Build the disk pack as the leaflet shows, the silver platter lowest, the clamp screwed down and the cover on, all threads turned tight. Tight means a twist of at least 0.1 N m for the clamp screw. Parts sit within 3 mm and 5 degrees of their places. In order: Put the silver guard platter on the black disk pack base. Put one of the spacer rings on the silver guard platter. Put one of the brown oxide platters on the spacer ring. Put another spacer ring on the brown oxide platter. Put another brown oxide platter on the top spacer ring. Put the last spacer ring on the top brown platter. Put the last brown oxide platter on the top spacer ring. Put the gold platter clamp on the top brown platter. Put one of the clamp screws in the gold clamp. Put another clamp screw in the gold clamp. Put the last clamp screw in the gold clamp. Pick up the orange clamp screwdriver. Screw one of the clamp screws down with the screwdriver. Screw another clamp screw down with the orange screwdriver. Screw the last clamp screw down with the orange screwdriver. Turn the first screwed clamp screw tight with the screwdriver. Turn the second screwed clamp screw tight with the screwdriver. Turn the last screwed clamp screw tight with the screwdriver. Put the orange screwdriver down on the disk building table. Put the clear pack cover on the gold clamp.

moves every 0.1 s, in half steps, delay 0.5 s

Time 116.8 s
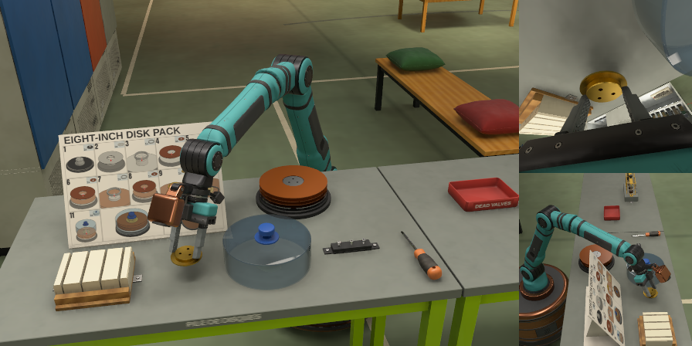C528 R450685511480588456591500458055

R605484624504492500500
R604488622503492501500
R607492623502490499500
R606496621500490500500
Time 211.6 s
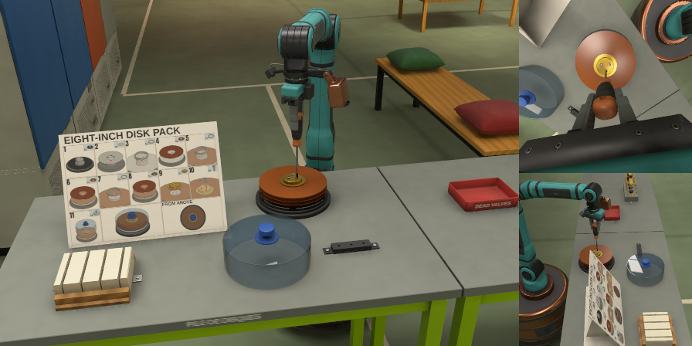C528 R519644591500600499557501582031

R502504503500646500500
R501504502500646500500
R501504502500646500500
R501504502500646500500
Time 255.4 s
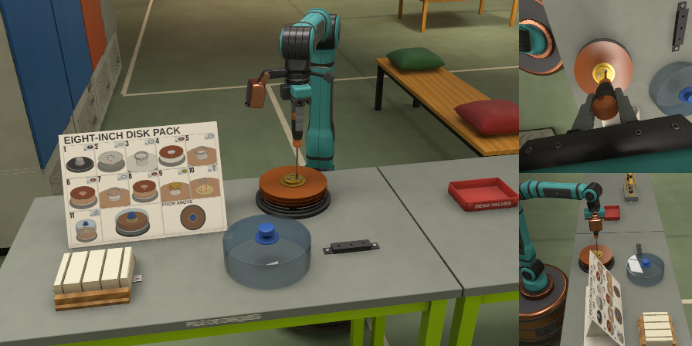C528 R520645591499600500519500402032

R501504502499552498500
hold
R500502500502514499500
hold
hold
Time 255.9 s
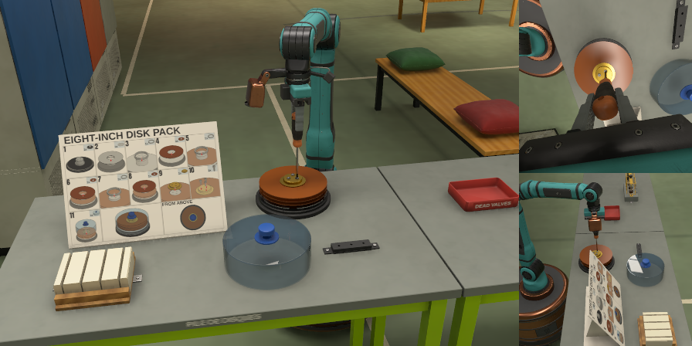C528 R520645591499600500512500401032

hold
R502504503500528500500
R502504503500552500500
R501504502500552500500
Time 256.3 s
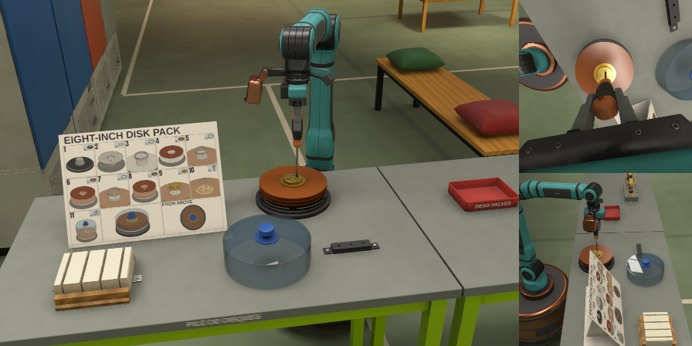C528 R519645590500600500494500400032

hold
hold
hold
hold
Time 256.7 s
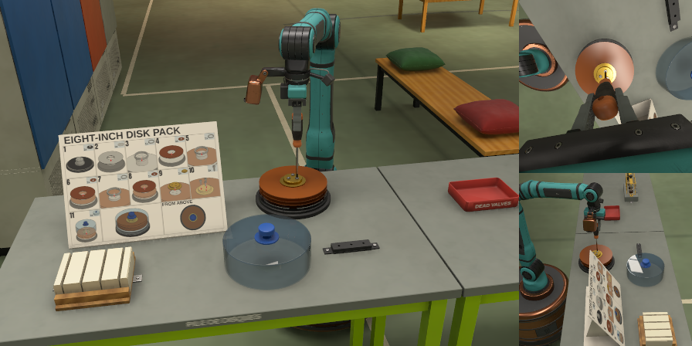C528 R520645590500600500483500401032

R501504502499530498500
R501504502499554498500
R501504502499554498500
hold
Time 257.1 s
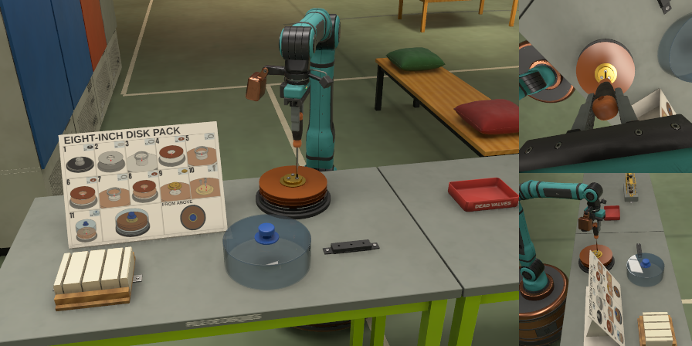C528 R519645590500600501471501404032

hold
hold
hold
R501504502500530500500
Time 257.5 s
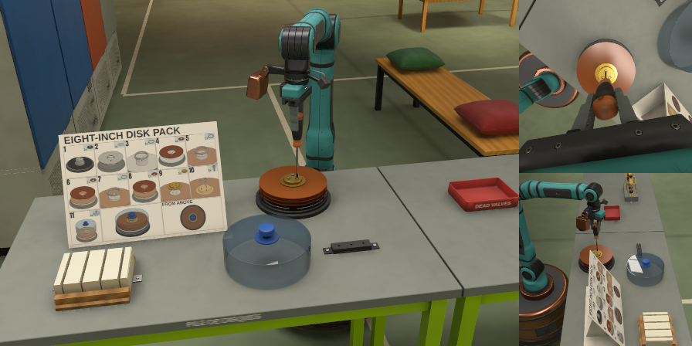C528 R519645590500600500450500413032

R501504502500552500500
R501504502500554500500
hold
hold
hold
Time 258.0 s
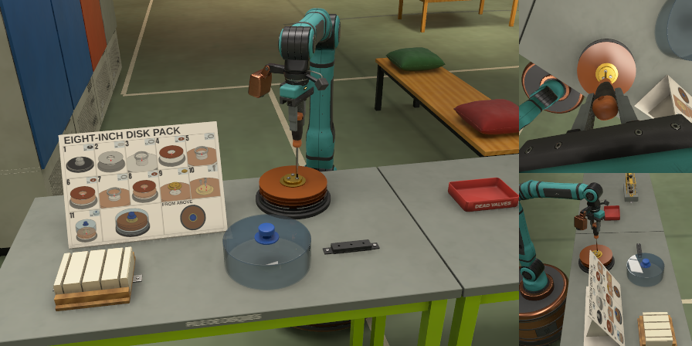C528 R519645590500600501447500416032

hold
R501504502499532498500
R501504502499554498500
R501504502499554498500
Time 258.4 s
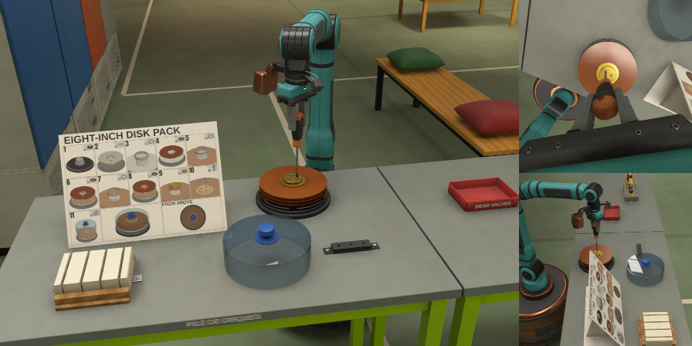C528 R520645590500600501430500429032

hold
hold
hold
hold
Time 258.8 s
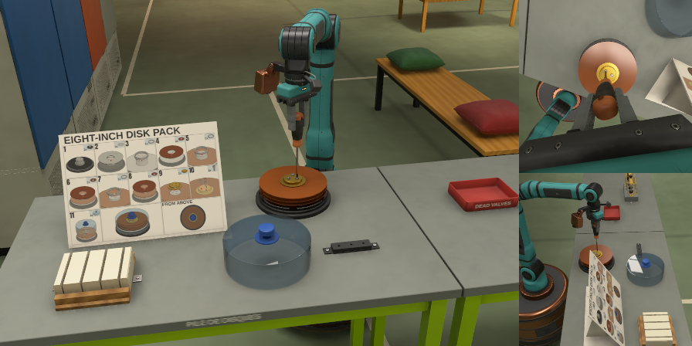C528 R519645590500600500422500437032

R501502502500532500500
R501502502500556500500
R501502502500556500500
hold
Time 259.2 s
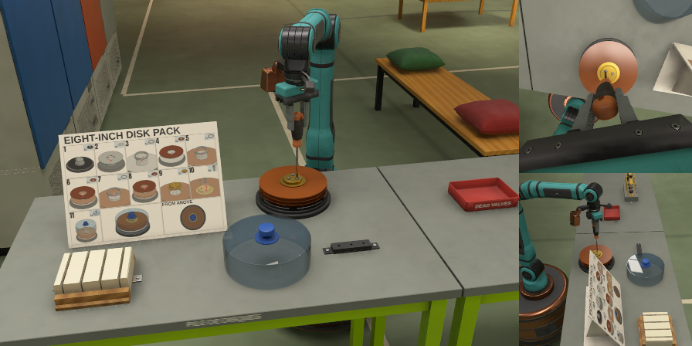C528 R519645590500600500415500448032

hold
hold
hold
R501502502499534498500
R501502502497556499500
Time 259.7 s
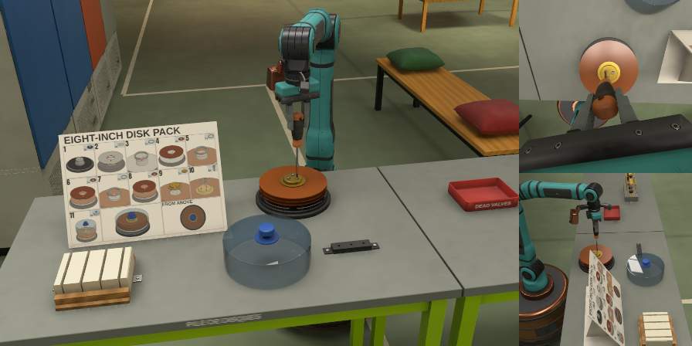C528 R520645590500600501405500469032

R501502502497556499500
R500502504500538500490
R500502504502520499490
R499502503502512499490
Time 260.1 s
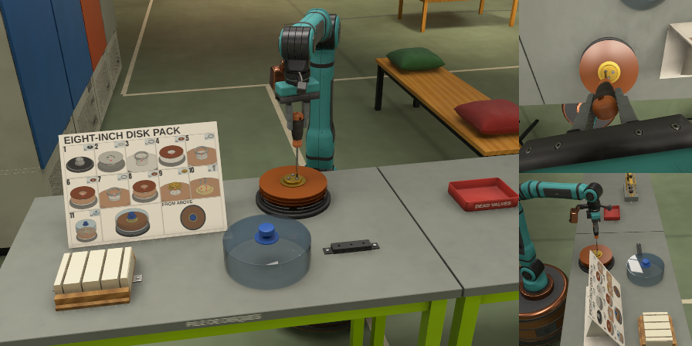C528 R520645590500600501404500472032

hold
hold
hold
hold
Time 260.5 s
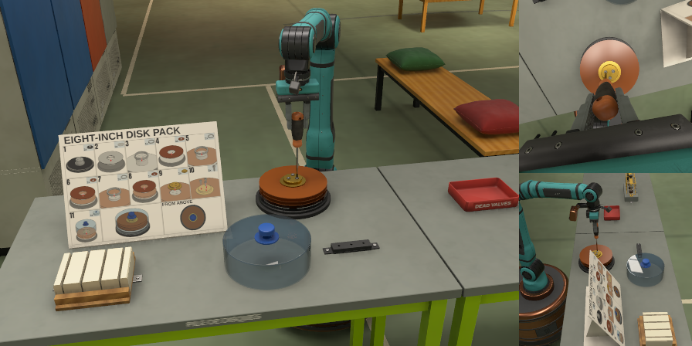C528 R520645590500600500400500493033

R501496502500486500500
R501488502500462500500
R501486502500426500500
R502486503500400500500
R500492504500382500500
R501496502500376500500
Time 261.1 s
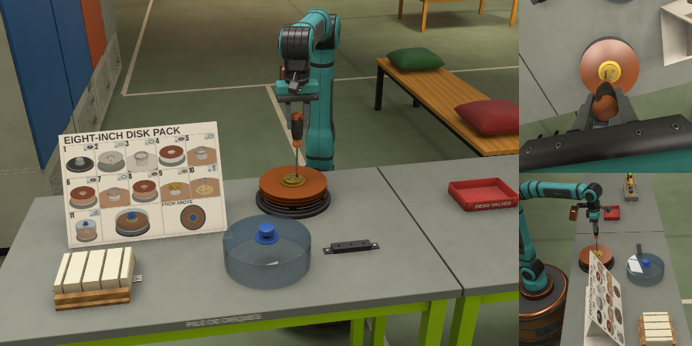C528 R519645590500600500400500493033

R501496502498374501500
R501498502498374501500
R502496503498374501500
R500498504500378500500
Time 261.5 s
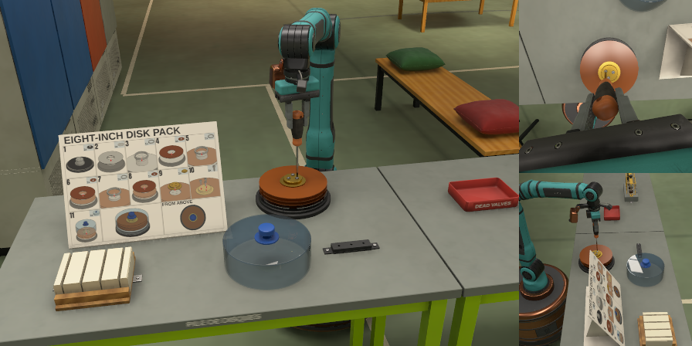C528 R520643590501600500415501447033

R501506502500392500500
R499512503500418500500
R501512502498472501500
R499506503498526501500
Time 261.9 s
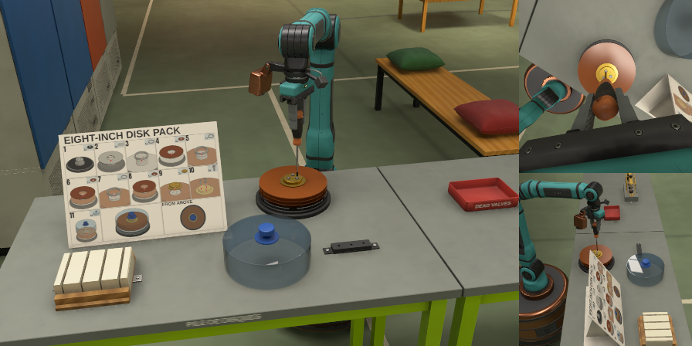C528 R520643590500600500462500407033

R501502502500566500500
R500502500500578500500
R500502500500560500500
hold
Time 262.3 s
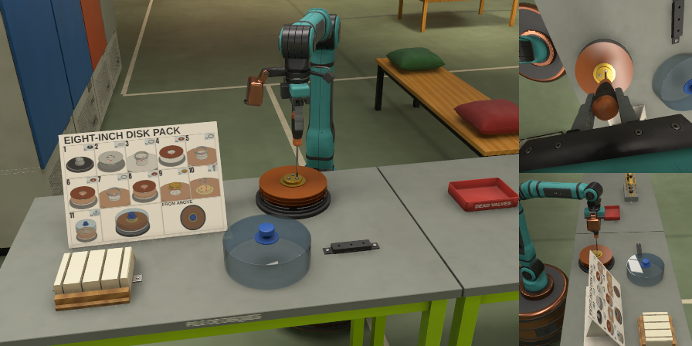C528 R520645590500600501519501402033

hold
hold
hold
R501502502500532500500
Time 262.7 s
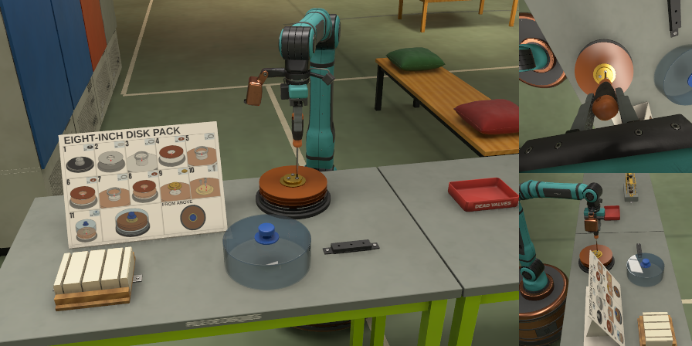C528 R520645590500600500487500401033

R501502502500556500500
R501502502500556500500
hold
R499502503500520500490
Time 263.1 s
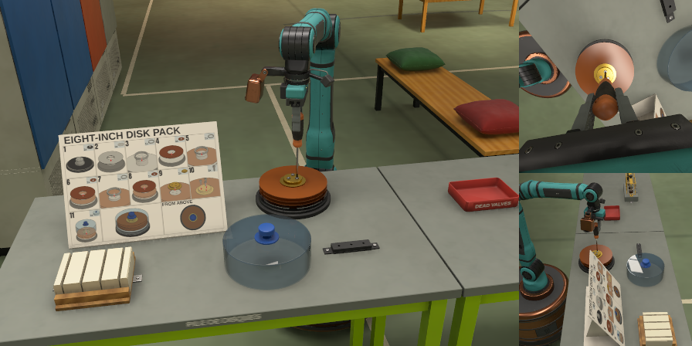C528 R520645590500600500482500402032

R499502503500510500490
R499502503500508500490
hold
hold
